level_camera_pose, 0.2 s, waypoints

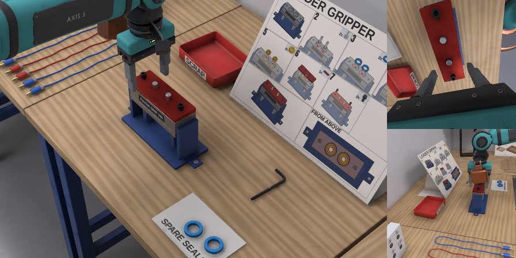R -95 817 995, -1 100 0, -78 0 -63, 72. Camera 956, 0 70 72, 100 0 0
R476704499499600500422500437072

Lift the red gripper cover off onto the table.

R481705493500600500422500437072
